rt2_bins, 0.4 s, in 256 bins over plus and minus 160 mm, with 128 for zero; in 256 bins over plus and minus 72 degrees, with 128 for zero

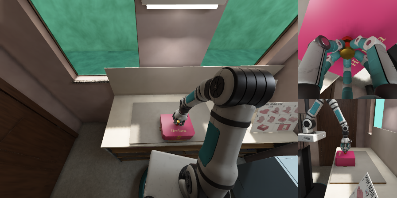R 469 37 156, 0 0 -100, -100 10 0, 26, tips 0 -21 147, 20 -6 147, 12 17 147, -12 16 147, -20 -6 147. Base. Camera 19 202 921, 64 13 -76, 20 -98 0

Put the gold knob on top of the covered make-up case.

0 128 128 120 128 128 128 238 128 128 128 128 128 128 128 128 128 128 128 128 128 128 128 128 128 128
